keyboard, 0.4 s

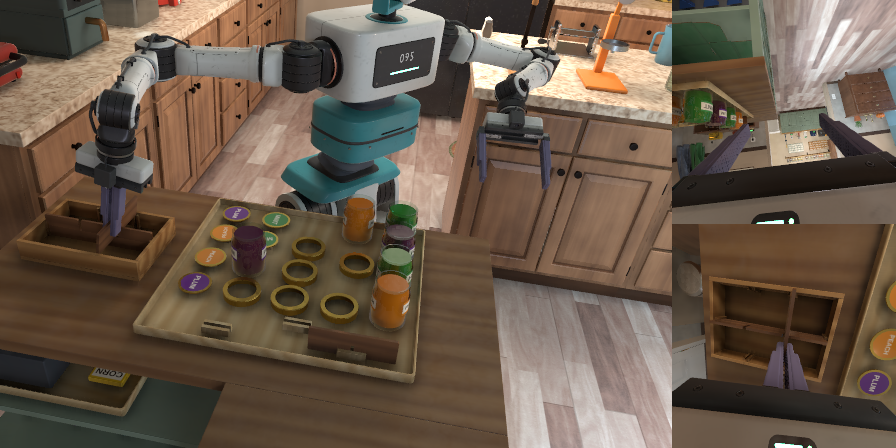R -393 664 961, -18 98 3, 97 18 -19, 4. L 443 587 1139, -8 47 -88, 100 0 -9, 128. Base. Camera 1636, 4 54 84, 100 -8 0

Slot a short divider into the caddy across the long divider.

R> a4 f3 w2 k2 l8 x4
